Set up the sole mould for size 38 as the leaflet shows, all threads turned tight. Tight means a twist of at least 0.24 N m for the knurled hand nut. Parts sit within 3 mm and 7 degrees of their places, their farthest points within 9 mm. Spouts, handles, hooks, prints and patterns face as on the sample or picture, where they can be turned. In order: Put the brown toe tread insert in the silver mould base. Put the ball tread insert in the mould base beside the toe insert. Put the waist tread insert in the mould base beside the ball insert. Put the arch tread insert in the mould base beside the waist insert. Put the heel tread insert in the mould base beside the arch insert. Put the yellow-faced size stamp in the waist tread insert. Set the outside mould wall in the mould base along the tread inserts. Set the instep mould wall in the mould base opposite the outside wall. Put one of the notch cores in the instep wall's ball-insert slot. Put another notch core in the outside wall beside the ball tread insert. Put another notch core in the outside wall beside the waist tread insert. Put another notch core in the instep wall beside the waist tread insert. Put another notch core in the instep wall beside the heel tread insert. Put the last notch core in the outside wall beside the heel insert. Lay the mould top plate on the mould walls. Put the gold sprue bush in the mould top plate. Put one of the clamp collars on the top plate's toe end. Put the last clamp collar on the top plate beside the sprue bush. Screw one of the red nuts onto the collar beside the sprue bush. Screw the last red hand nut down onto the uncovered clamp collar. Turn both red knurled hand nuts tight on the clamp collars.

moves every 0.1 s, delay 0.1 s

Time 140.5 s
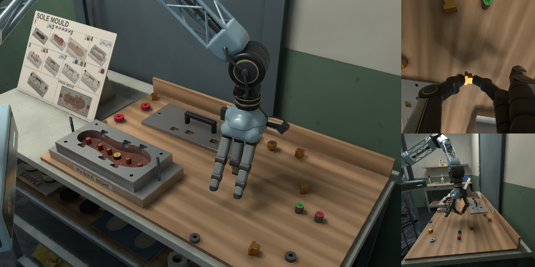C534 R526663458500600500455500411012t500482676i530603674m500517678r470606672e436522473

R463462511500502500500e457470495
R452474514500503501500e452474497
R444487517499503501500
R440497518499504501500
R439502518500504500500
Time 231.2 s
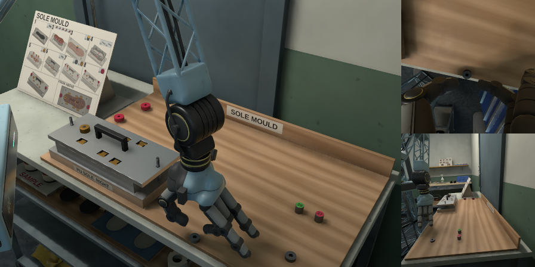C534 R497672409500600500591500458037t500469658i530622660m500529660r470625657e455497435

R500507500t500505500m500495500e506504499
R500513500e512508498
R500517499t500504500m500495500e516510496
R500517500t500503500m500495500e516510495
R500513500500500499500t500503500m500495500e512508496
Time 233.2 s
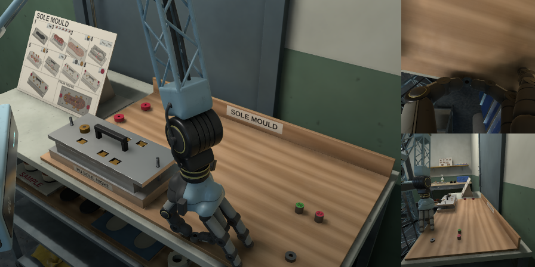C534 R497678409501600500591499458016t500477658i530611668m500516660r470607670e462501434

R491467516i500492505r500493504
R485467527t500506497i500492505r500494503e458474505
R480470536e459473498
R477474542i500496502m500492496r500497501e461475495
R475478547r500496501e462480497
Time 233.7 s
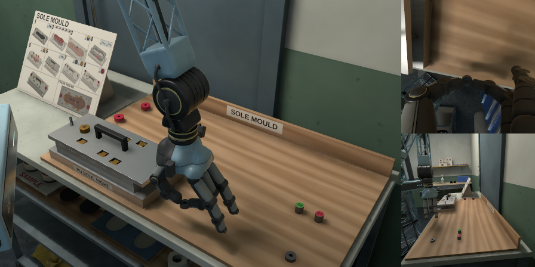C534 R490662421501600500591499458015t500477658i530601674m500516660r470598675e443489435

R474480549500501501500e465483497
R474482547i500498501r500498501e468486499
R476485544e469490504
R478490540e472496509
R484497530e482500511
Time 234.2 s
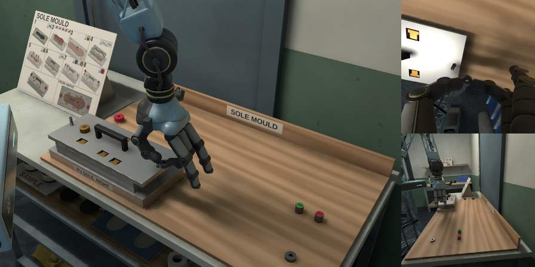C534 R477653445501600500590499457015t500477658i530598675m500516660r470595676e425481435

R490502518
R496503508
hold
hold
hold
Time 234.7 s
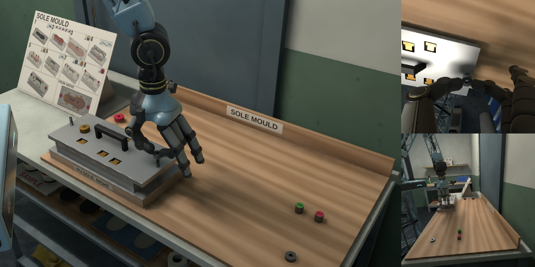C534 R473653452500600500590500457015t500477658i530598675m500516660r470594676e420481439

R500501499
R500502500499500499500
R500503500
R500503500
R500503499
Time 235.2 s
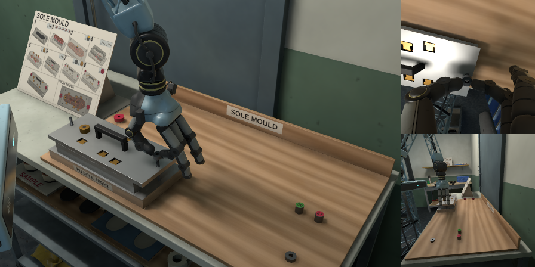C534 R473654452501600499590498457015t500477658i530598675m500516660r470594676e420482440

R500503499
R500505500
R500508500
R500509500
R500509500
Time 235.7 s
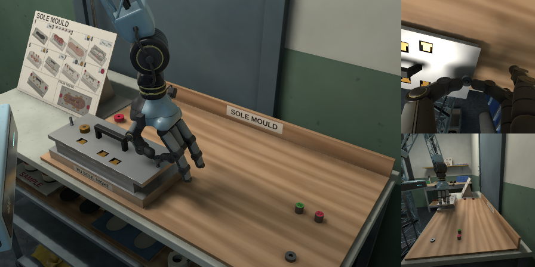C534 R473657452501600499590498457015t500477658i530598675m500516660r470594676e422483441

R500509500
R500508500
R500505500
hold
hold
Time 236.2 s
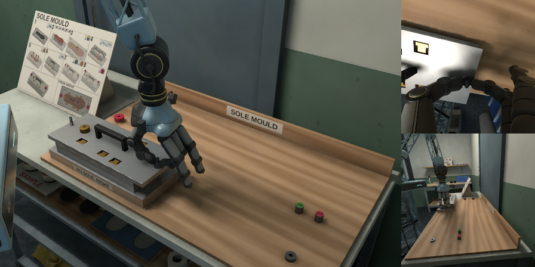C534 R473660452501600499590498457015t500477658i530598675m500516660r470594676e425486443

R500501500t500504498i500499500m500494497
Rt500501499m500498499
Rt500499500i500501500m500501500
Ri500501500
Rt500498500
R500498499m500502500
R500490499t500496500m500504500
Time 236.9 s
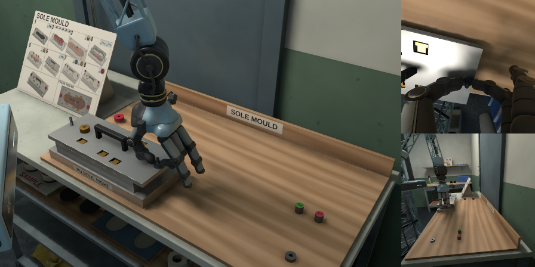C534 R473661452501600499590499457017t500476658i530598676m500517660r470594676e426486443

R502482498t500494500i500509495m500508500r500510495
R512477492500496500500t500491501i500515491m500511500r500517491
R523477483500492500500t500494500i500519487r500517490
R535486475500489500500t500497500i500517488r500516489e513496486
R540497470500487500500i500512491r500514489e526503489
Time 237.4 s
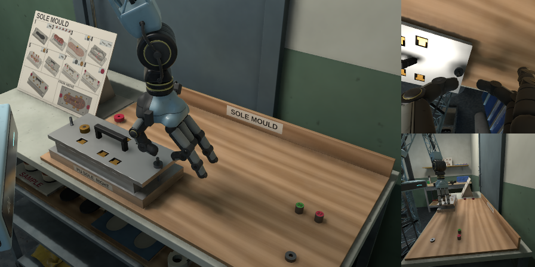C534 R478652449501600499592498462035t500469658i530611668m500527660r470609669e423481437

R541506470500486500500i500507494r500511492e536508489
R541510470500486501500i500503497r500507495e539510487
R541511469500486500500i500502498
R542511469500486500500i500505496
R544511468500485500500
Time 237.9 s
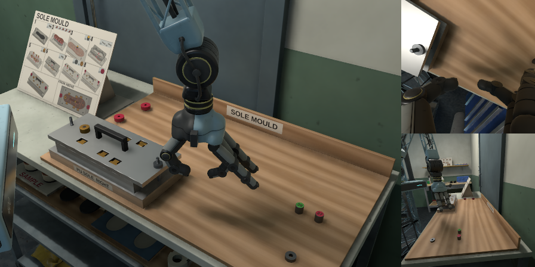C534 R501655432501600500599499488038t500468658i530621660m500529660r470624657e440485430

R546512465500485500500i500502498
R548513464500484499500
R548513464501484499500
R548513465501484500500
R547513465500484500500
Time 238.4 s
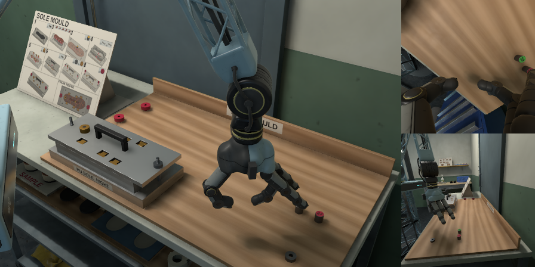C534 R525661414500600500599500516038t500468658i530624657m500529660r470624657e461493419

R546514467500485500500
R542514469500486499500e531521478
R536515473500488499500e527521481
R525515481500492499500e521517486
R515513489500495499500e514513491
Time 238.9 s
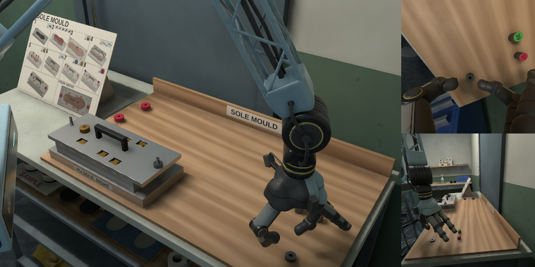C534 R546669398500600500591501540038t500468658i530624657m500529660r470624657e479504407

Re506506496
R501502499
hold
hold
R500506500t500503500m500497500
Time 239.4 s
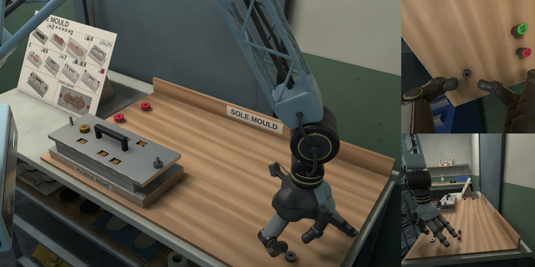C534 R549671396500600500590500543038t500468658i530624657m500529660r470624657e482507405

R499513500t500506500m500495500
R499518501m500495500
R500518501m500495500
R500514500501501500500t500503500m500495500
R500508499m500495500
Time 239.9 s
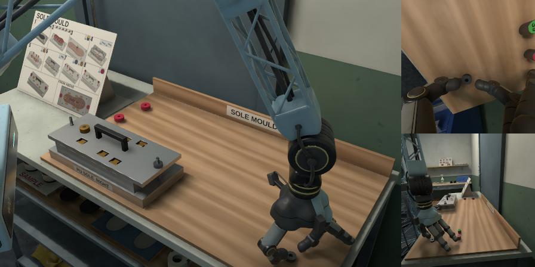C534 R548678397500600500590500543028t500473658i530624657m500524660r470624657e486511405

R500504499t500503500m500495500
Rt500504500m500495500
Rt500504499m500495500
Rt500500499m500499499
Rt500501498i500498501m500497498r500499501
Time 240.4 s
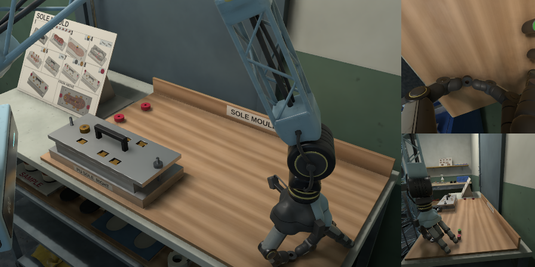C534 R549680396500600501591499542018t500476658i530624657m500518661r470624657e487513404

Rt500502498i500494505m500495497r500496503
Ri500492506m500496498r500494505
Ri500493505m500496499r500494505
Rt500503500i500493505r500492506
Ri500495504
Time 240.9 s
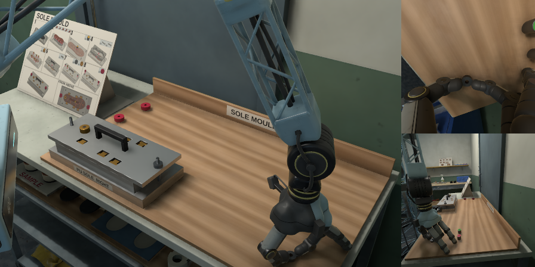C534 R548680396500600501591499542017t500477657i530616664m500517659r470618663e487513404

R500498500t500503499i500496503m500495498r500495504
R500491500i500495504r500495503
R499482500
R496469503500499500500t500504498i500495503m500493497r500497502
R490460507i500495503r500494504e474472508
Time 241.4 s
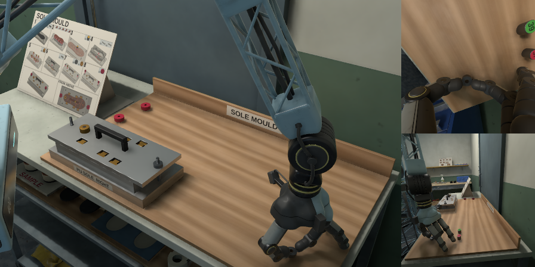C534 R548675397500600501591499542016t500477658i530609669m500516660r470609668e485510404

R479459515500499500500t500505498i500494503m500492496r500492505
R469464523499498500500i500492504
R460474529499497501500i500492504r500495503
R454483534500497501500i500493503r500496502
R451490536500497501500
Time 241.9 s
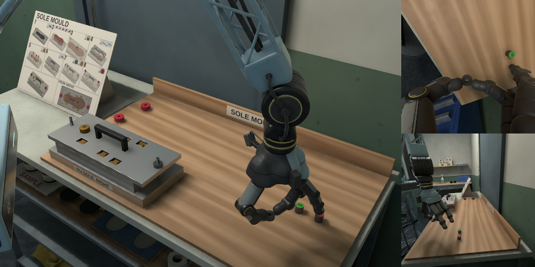C534 R534658407501600500589499545016t500477658i530599674m500516660r470601674e469495409

R450492537500496501500i500497502m500493497r500497501
R449494538500496501500t500503499i500500501m500495498
R449494538500496501500i500503499m500496498r500501499
R449494537500497500500i500506497r500505497
R449494537500497500500i500507496m500495498r500506497
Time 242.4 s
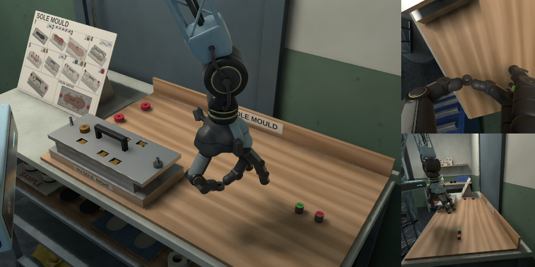C534 R508654426501600500586499551016t500477658i530597675m500516660r470599674e452485416

R449494537500497501500i500506497
R449494537500496501500i500503498e465490517
R449494537500496501500
R449494537500496501500i500499501r500499501
R450493537500497501500i500498501r500498501
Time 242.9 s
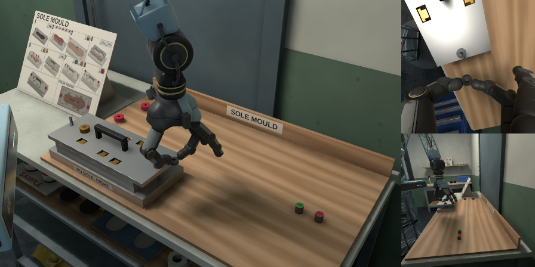C534 R482651446501600500583499556016t500477658i530604672m500516660r470604672e434479425

R450494536500497501500
R450494537500497500500
R450494537500496500500
R449493537500496501500
R449494537501496501500
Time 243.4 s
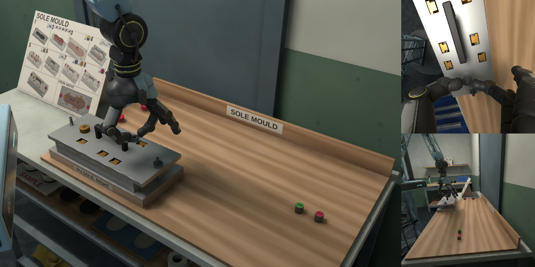C534 R458648463501600500580499560016t500477658i530601673m500516660r470602673e416476431

R450494537501497501500i500499501m500494497r500499501
R450494537500497500500t500504498i500498501r500497501e467500509
R450493537500497500500i500497502r500496502e466501509
R450494537500496501500i500496502m500493496r500496502e469502508
R451496536501496501500i500496502r500497501e473503509
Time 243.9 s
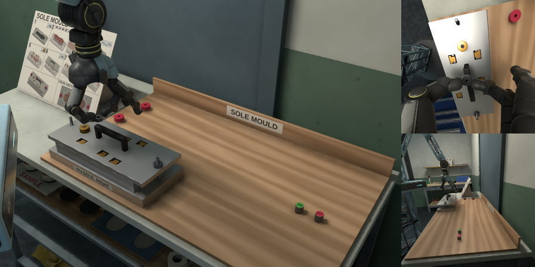C534 R432645482501600500576499565016t500477658i530600674m500516660r470599674e398475435

R453500534501497501500t500505498m500492496r500497501
R457509531500497500500i500498501
R464517526i500498501
R477522517500498501500
R489520508501499501500t500505497r500499501
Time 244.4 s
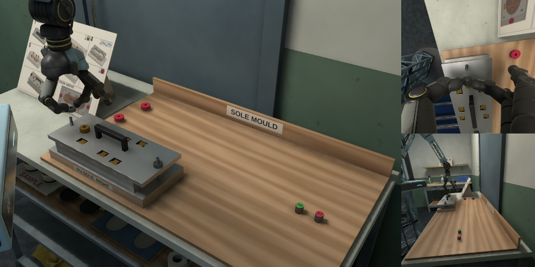C534 R409647499501600499572500569016t500477659i530596676m500516660r470595676e385479443

R498512502
R500504500
hold
hold
hold
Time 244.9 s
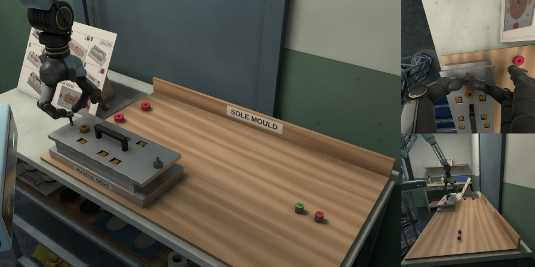C534 R406653501500600500572500570016t500477658i530595676m500516660r470595677e385483448

R501500499501500498500
R501501498502500497500
hold
R500501499
R500502500500500499500
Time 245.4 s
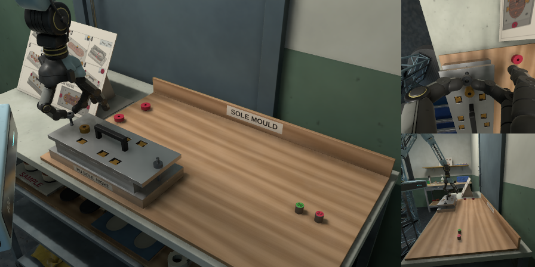C534 R407653501502600502572497570016t500477658i530595676m500516660r470595677e384483448

R500503500
R499503499
R501504499
R501506499
R500508500
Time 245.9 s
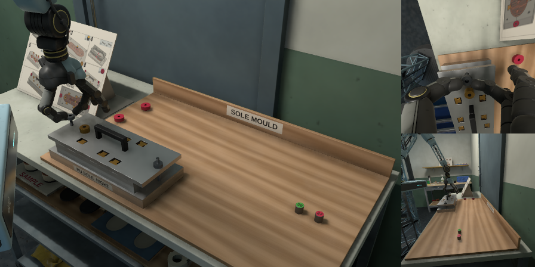C534 R407655501503600502572496570016t500477658i530595676m500516660r470595677e383483449

R500509500t500504498m500494497
R500509500t500502499i500503498m500496498r500504498
R500508500i500507496r500507496
R500508500i500509496r500509495
Ri500508496r500508496
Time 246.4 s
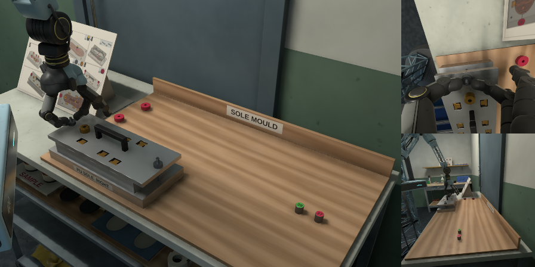C534 R407659501503600502572496570015t500477658i530598675m500516660r470598675e384486452

hold
Rt500503499r500503498
Ri500502499
R500501500t500502499i500501499m500497498
Rt500501500i500499500m500499500r500500501
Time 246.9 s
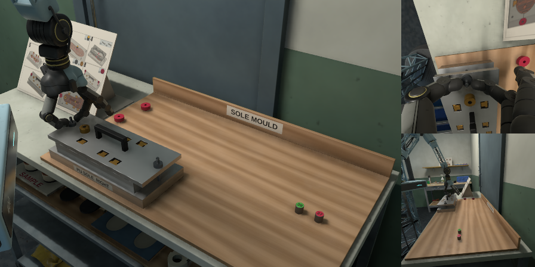C534 R407661501503600502572496570016t500477658i530606670m500516660r470606670e384487453

Rt500499500m500501500r500500501
R500502500
Rt500498500m500501500
R500500499t500498500m500502500r500499500
R500498499t500496500m500504500
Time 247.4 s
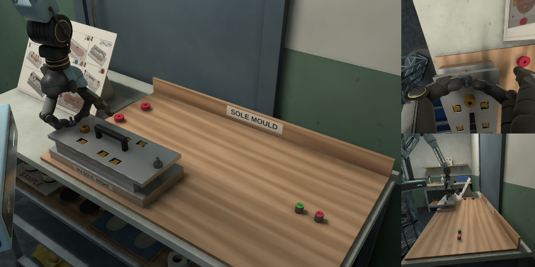C534 R407661501503600502572496570018t500476658i530605671m500517660r470606671e385487454

R500491500t500495500i500507496m500508500r500506496
R500485500t500497500i500511493m500506500r500513491
R500482500t500501500i500512492r500515490
R500483499t500501500i500511492r500512491
R500489500i500509493r500507494
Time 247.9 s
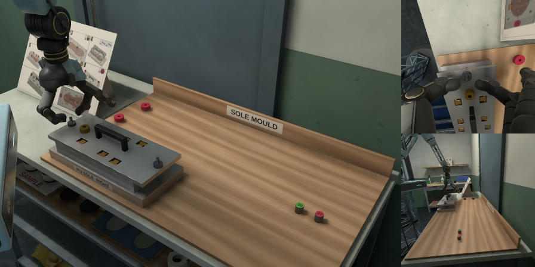C534 R407656501503600502572496570029t500472658i530614665m500524660r470616664e384484450

Rt500501500i500507495r500504496
hold
hold
Rt500498503m500502503r500501499
Rt500487512m500516513
Rt500460521m500540520
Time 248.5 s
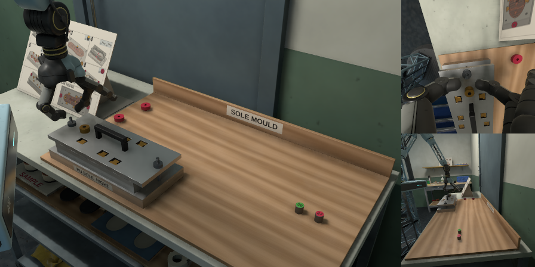C534 R407653501503600502572496570028t500473658i530624657m500525661r470624657e383482447

Rt500444516m500550515
Rt500451506m500543505
Rt500470498m500525499
Rt500485496m500515497
hold
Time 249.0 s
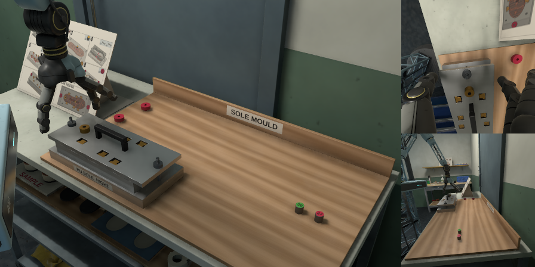C534 R407653501503600502572496570146t500414678i530624657m500583680r470624657e383482447

hold
R502490500500497500500t500501500m500497500
R503481501500492500500t500506500m500493500
R507477503500482501500t500509500m500490500
R510480505500473501500t500510499m500490499
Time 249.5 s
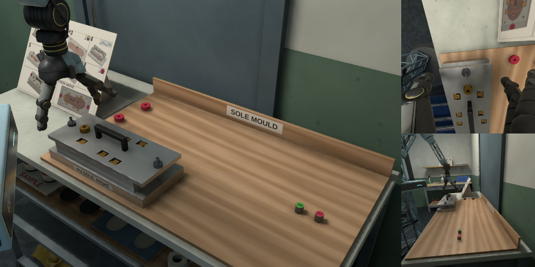C534 R407650501503600502568496573152t500411676i530624657m500586679r470624657e384480444

R513486507500468500500t500510499m500490499
R513491506500466500500t500508500m500490500
R512496506499466500500t500507500m500490500e520500498
R513498506499467500500t500506500m500489500e520502500
R512500506500467501500t500507500m500489500e521502501
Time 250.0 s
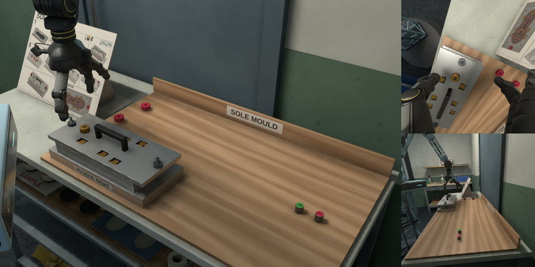C534 R413643504502600503520497598121t500425676i530624657m500569678r470624657e394477440

R513501506500466501500t500508500m500489500
R514502506500466500500t500508500m500489500
R513503506500467500500t500508500m500489500
R512503506500467500500t500509499m500488500
R513503506500467500500t500509499m500488500
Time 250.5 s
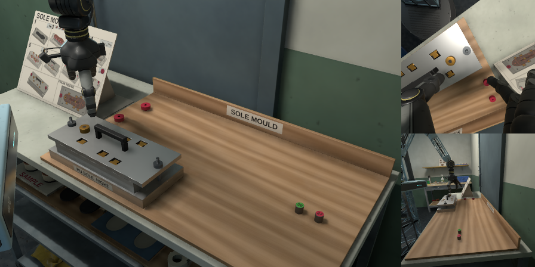C534 R420644507500600503460498592094t500435676i530624657m500552678r470624657e405479441

R513504507500467500500t500509500m500488500
R513504507500466501500t500509500m500495500
R513504508500466500500t500510500m500496500
R513505508500467500500t500510500
R512505509500467500500t500511500m500498500
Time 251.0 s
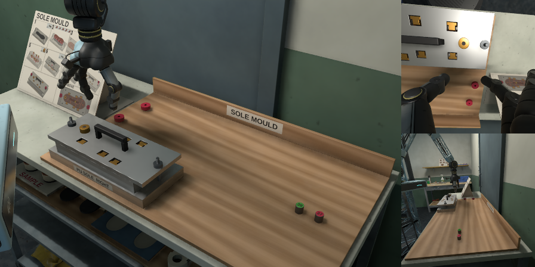C534 R426646511498600501415498553069t500448676i530624657m500539678r470624657e418483442

R513504509500467500500t500501500m500498500
R514505510500466500500t500502500i500498502m500493499r500498502e521510504
R513505511500466500500t500501500i500500499m500499500r500501500e520511504
R513506513500467500500t500505500m500501500
R513505514501467500500t500505500i500501499
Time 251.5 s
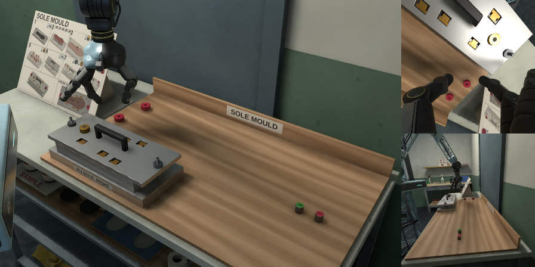C534 R432648515498600500400498501057t500454676i530624658m500535678r470624657e429488444

R514505515501467500500t500501500
R513506517501466500500t500502499i500503497m500496499r500498502
R514507520500466500500t500502500i500503497m500501500r500499500
R514508523500467500500m500499500
R515509529501467499500i500503497m500502501r500501499
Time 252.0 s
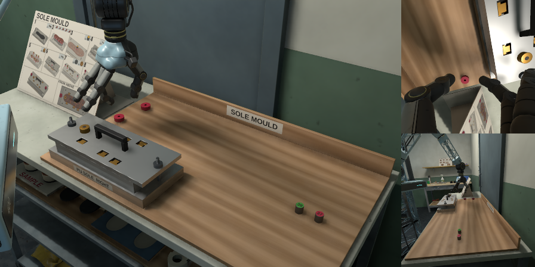C534 R440651524498600499421498439053t500459676i530621661m500535677r470624657e442497446

R515511535501467499500t500501500i500505496r500503497
R516513542501468499500i500503497r500503497e519535521
R515516547501471500500i500505496r500504496e517539524
R513520545501474500500i500505496
R511523539501478500500r500505496
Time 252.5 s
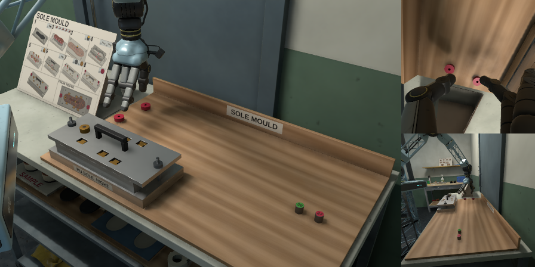C534 R448657543499600499467499406054t500460676i530621660m500537678r470620661e454513455

R508523526502485499500i500502498
R504520514502492499500
R501512505
hold
hold
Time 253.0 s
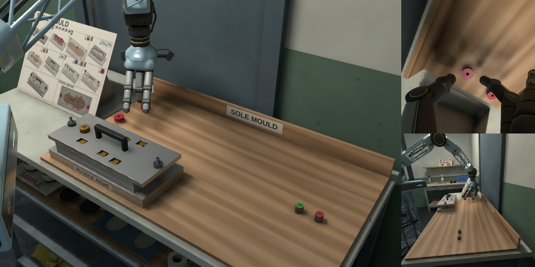C534 R451668555500600499491499400054t500460676i530625657m500537678r470625657e458528464

hold
hold
hold
R499506499t500503500m500496500
R499513499t500505500m500494500
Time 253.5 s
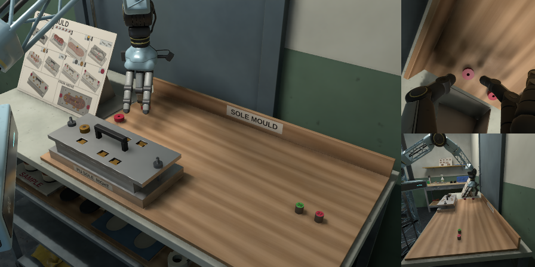C534 R452668555500600500490500400054t500460676i530625657m500537678r470625657e457528463

R499518499
R500518500t500505500
R500513500t500502500i500499501m500496499r500499501
R500509500t500505499i500495505m500491498r500496503
Rt500501500i500500499m500499500r500499500
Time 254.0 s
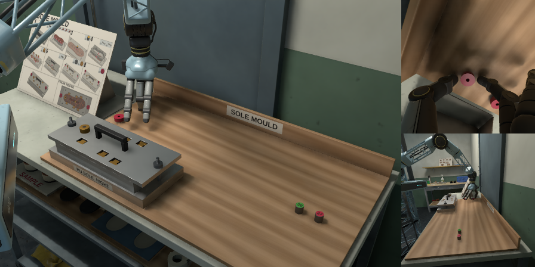C534 R451675555500600500490500400042t500465676i530625657m500531678r470625657e458532466

Rt500501500i500501499m500503500r500501499
Ri500504496m500505501
hold
Rt500501500i500503497m500499500
Rt500504500m500495500
hold
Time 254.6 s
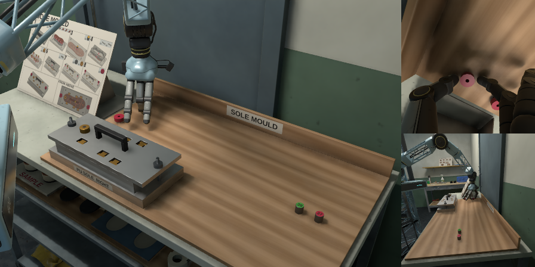C534 R451676555500600500490500400039t500467676i530621660m500530678r470625657e458533466

Rt500504500m500496500
Rt500504500m500496500
Rt500504500m500495500
Rt500503499m500494498
Rt500512496i500500499m500481493r500494505
